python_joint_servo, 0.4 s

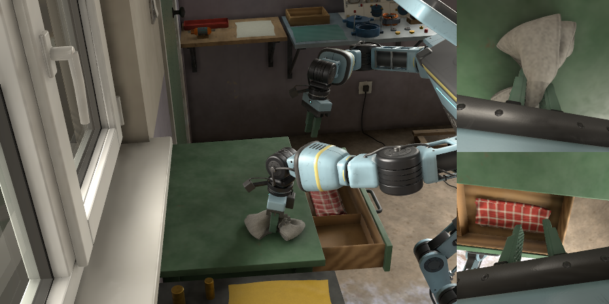R joints 100 56 -68 115 77 -92 37, 498 -263 213, 16 6 -98, 33 -94 0, 31. L joints 115 15 -102 57 90 -69 30, 667 120 123, 13 -5 -99, -23 -97 2, 18. Torso joints 372. Base. Camera 786 1362 1058, 0 -87 -49, -100 4 -6
right.servo_j([1.748, 0.975, -1.188, 2.009, 1.337, -1.599, 0.637])
right.gripper.move(0.031)
left.servo_j([2.006, 0.263, -1.772, 0.999, 1.576, -1.210, 0.519])
left.gripper.move(0.018)
torso.move(0.372)
base.move(0.000, 0.000, 0.000)

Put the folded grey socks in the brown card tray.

right.servo_j([1.744, 0.975, -1.190, 2.007, 1.335, -1.596, 0.636])
left.servo_j([2.079, 0.332, -1.777, 1.166, 1.586, -1.251, 0.611])
torso.move(0.374)
